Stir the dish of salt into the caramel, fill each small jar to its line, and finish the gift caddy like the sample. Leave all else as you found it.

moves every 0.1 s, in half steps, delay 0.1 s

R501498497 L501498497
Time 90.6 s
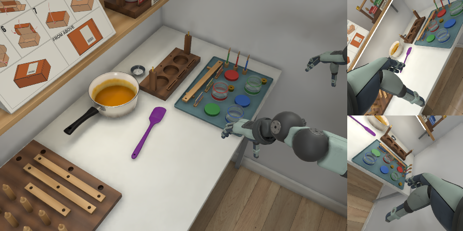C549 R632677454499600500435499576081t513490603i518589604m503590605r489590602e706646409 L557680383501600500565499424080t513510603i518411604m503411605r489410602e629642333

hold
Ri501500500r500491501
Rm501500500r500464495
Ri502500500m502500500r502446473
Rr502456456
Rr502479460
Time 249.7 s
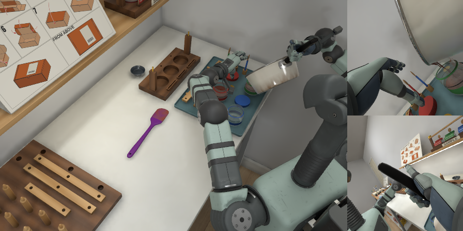C549 R607662454475511404404484523000t553582566i518530561m503528553r490526547e691694447 L577715506548571552452571448080t513510603i518411604m503410605r489410602e537678407

hold
hold
hold
R497494499504500500500
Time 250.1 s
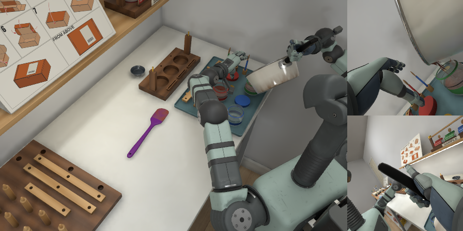C549 R607662454475511404404484523000t553582566i518530561m503528553r490526547e691694447 L577715506548571552452571448080t513510603i518411604m503410605r489410602e537678407

R496492502
R497494499504500500500
hold
hold
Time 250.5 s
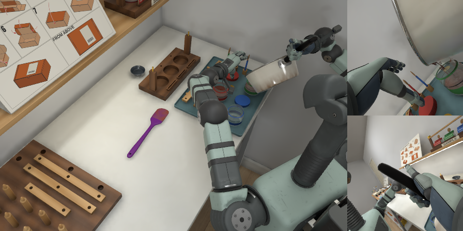C549 R607662455475510404404484524000t553582566i518530561m503528553r490526547e690694448 L577715506548571552452571448080t513510603i518411604m503410605r489410602e537678407

R500494496
hold
hold
hold
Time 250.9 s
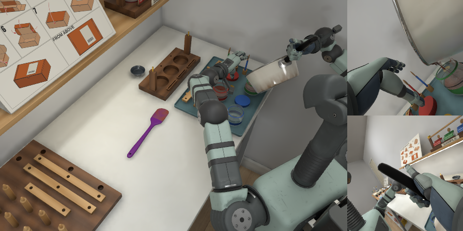C549 R607662455475510404404484524000t553582566i518530561m503528553r490526547e690694448 L577715506548571552452571448080t513510603i518411604m503410605r489410602e537678407

hold
hold
R498494496504500498500
R497494499
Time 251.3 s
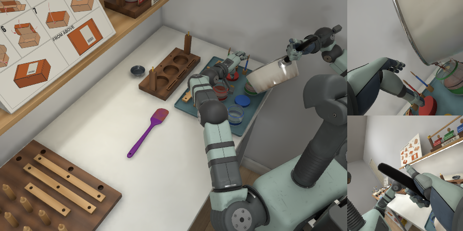C549 R607662455475510404404484524000t553582566i518530561m503528553r490526547e690694448 L577715506548571552452571448080t513510603i518411604m503410605r489410602e537678407

R497494499504500498500
hold
hold
hold
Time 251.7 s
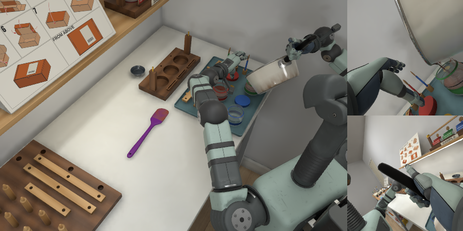C549 R606661455475509404404486524000t553582566i518530561m503528553r490526547e689694448 L577715506548571552452571448080t513510603i518411604m503410605r489410602e537678407

hold
hold
hold
hold
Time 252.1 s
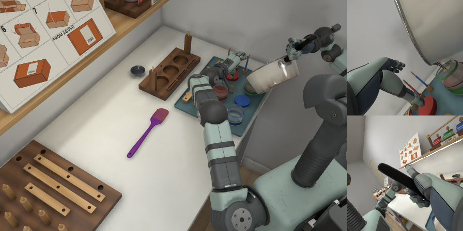C549 R606661455475509404404486524000t553582566i518530561m503528553r490526547e690694448 L577715506548571552452571448080t513510603i518411604m503410605r489410602e537678407

R499496494
hold
hold
hold
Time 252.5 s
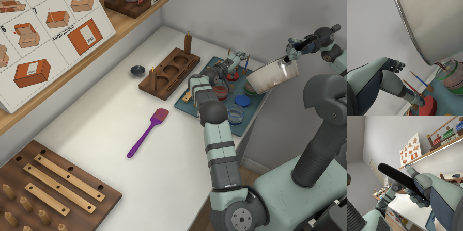C549 R606661455475509404404486524000t553582566i518530561m503528553r490526547e690694448 L577715506548571552452571448080t513510603i518411604m503410605r489410602e537678407

hold
hold
hold
hold
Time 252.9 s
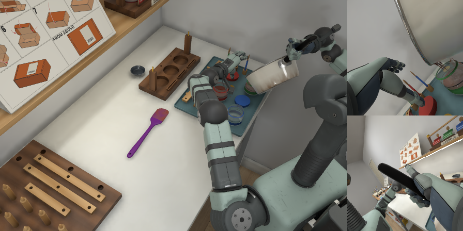C549 R606661455475509404404486524000t553582566i518530561m503528553r490526547e690694448 L577715506548571552452571448080t513510603i518411604m503410605r489410602e537678407

R498494496504500500500
R496492500504500498500
hold
R498494496
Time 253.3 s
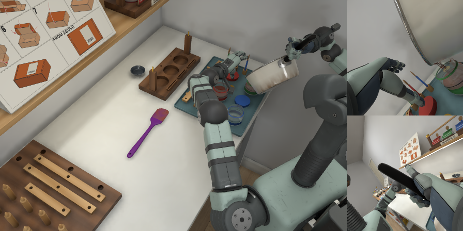C549 R606661456475508403404487524000t553582566i518530561m503528553r490526547e689694449 L577715506548571552452571448080t513510603i518411604m503410605r489410602e537678407

hold
hold
hold
hold
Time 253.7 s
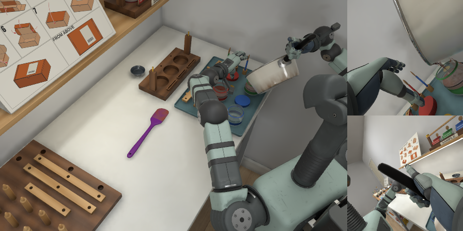C549 R606661456475508403404487524000t553582566i518530561m503528553r490526547e689694449 L577715506548571552452571448080t513510603i518411604m503410605r489410602e537678407

hold
hold
hold
R506502486511500503500
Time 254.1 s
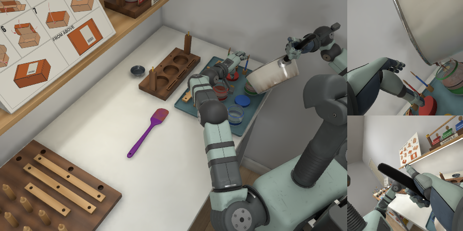C549 R606661456475508403404487524000t553582566i518530561m503528553r490526547e689694449 L577715506548571552452571448080t513510603i518411604m503410605r489410602e537678407

R511508474514500506500
R514510470517500507500
R514510470520500508500
R513510473520500508500
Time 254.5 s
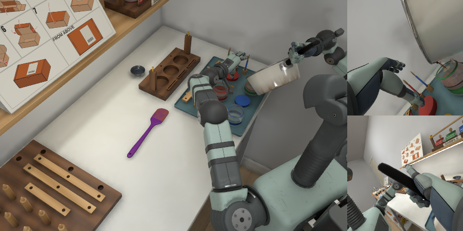C549 R608664451475513404404482523000t553582566i518530561m503528553r490526547e692695446 L577714506548571552452571448080t513510603i518411604m503410605r489410602e537678407

R513512473517500507500
R511512474517500507500
R510510477517500507500
R508508480516500505500
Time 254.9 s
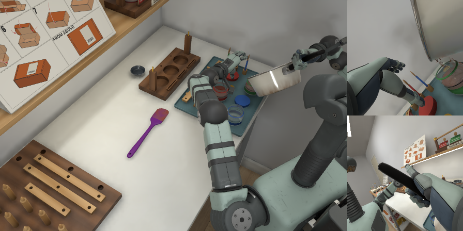C549 R611667447473519406405475521000t553582566i518530561m503528553r490526547e697698442 L577715506548571552452571448080t513510603i518411604m503410605r489410602e537678407

R505506484515500503500
R505504488513500502500
R504502491511500503500
R502500492
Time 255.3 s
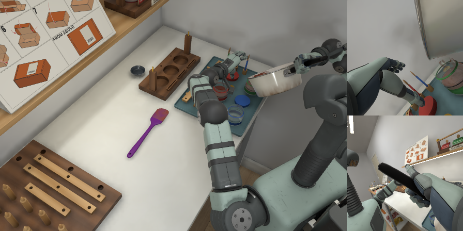C549 R613670444473524407406472520000t553582566i518530561m503528553r490526547e699700440 L577715506548571552452571448080t513510603i518411604m503410605r489410602e537678407

R499496494510500502500
hold
Rr500503495
R501496497
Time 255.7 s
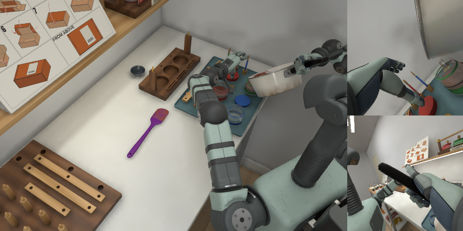C549 R613670444473525407406472520000t553582566i518530561m503528553r490526547e699701440 L577715506548571552452571448080t513510603i518411604m503410605r489410602e537678407

hold
hold
hold
R498494496
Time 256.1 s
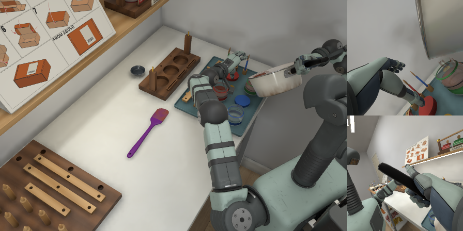C549 R613670444473525407406472520000t553582566i518530561m503528553r490526547e699701440 L577715506548571552452571448080t513510603i518411604m503410605r489410602e537678407

hold
hold
hold
hold
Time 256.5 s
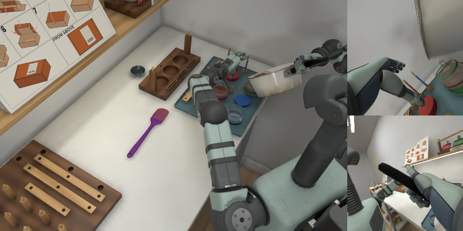C549 R613670444473525407406472520000t553582566i518530561m503528553r490526547e699701440 L577715506548571552452571448080t513510603i518411604m503410605r489410602e537678407

hold
hold
hold
hold
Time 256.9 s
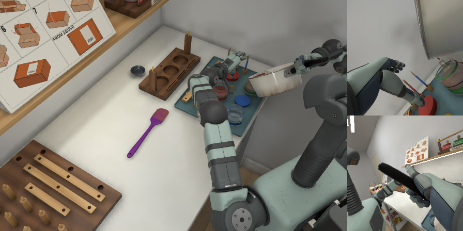C549 R613670444473525407406472520000t553582566i518530561m503528553r490526547e699701440 L577715506548571552452571448080t513510603i518411604m503410605r489410602e537678407

hold
hold
hold
hold
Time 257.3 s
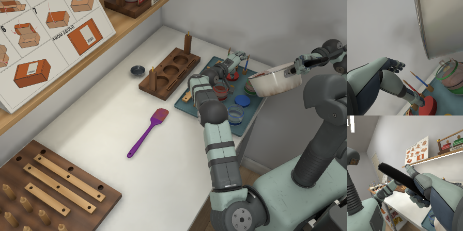C549 R613670444473525407406472520000t553582566i518530561m503528553r490526547e699701440 L577715506548571552452571448080t513510603i518411604m503410605r489410602e537678407

R500482496 L497472490497500504500
R498470492 L491446482493500508500
R491460475507496501500 L482424466488500511500e493448470
R482460453505490502500 L475426452486500512500e487440459
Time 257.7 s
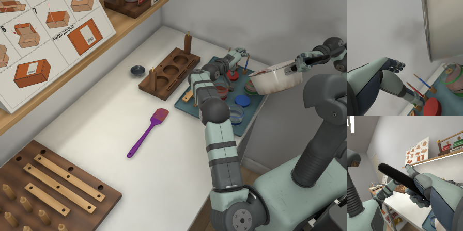C549 R613666443473524407406471520000t553582566i518530561m503528553r490526547e699699440 L576708504545575549449567446080t513510603i518411604m503410605r489410602e537674405

R473468435505486502500 L464466436488500511500
R467476425503484501500 L457512423491502509500
R467480420503484501500 L455540420494502506500
R466480418503484501500 L455546420494500506500
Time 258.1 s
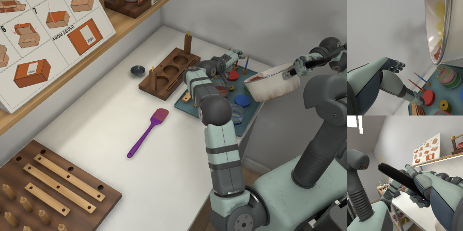C549 R607661429483523404405472510000t553582566i518530561m503528553r490526547e696695442 L568704490540581542444558441080t513510603i518411604m503410605r489410602e535661395

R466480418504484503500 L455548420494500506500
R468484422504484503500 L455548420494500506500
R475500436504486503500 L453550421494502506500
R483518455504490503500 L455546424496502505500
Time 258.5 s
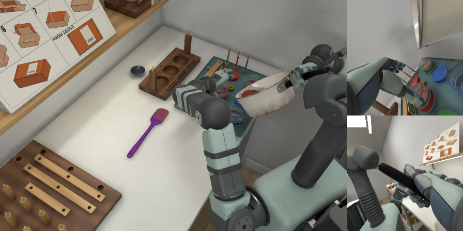C549 R601658413495521402404472499000t553582566i518530561m503528553r490526547e691688445 L558715473536584539442554439080t513510603i518411604m503410605r489410602e533654387

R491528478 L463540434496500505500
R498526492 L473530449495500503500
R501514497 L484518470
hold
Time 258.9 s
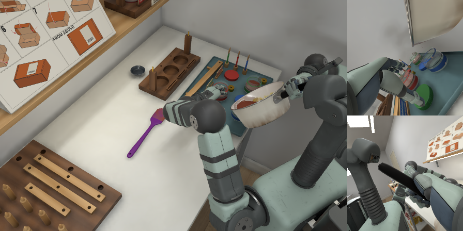C549 R599663409498520402404472496000t553582566i518530561m503528553r490526546e690689446 L552722461535586537441551437080t513510603i518411604m503410605r489410602e529652383

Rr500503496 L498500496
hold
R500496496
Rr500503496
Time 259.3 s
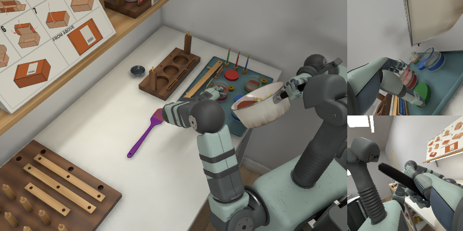C549 R599664409498520402404472497000t553582566i518530561m503528553r490526546e690689446 L551723460535586536440550437080t513510603i518411604m503410605r489410602e528652383

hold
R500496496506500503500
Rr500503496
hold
